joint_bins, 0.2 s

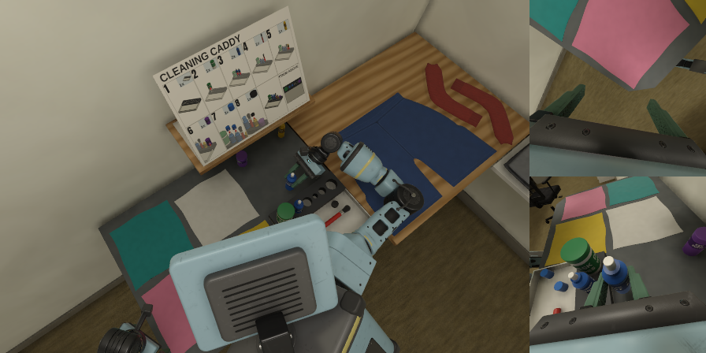R joints -29 62 67 109 127 -80 -73, 338 -476 126, 33 71 -63, 91 -42 0, 34. L joints 124 48 -73 120 99 -104 -16, 436 201 184, 0 0 -100, -100 0 0, 110. Torso joints 316. Base. Camera 188 -29 1210, 21 -35 -92, -86 -52 0

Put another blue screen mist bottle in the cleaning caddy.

124 112 137 135 127 112 118 69 128 128 128 128 128 128 128 255 127 128 128 128
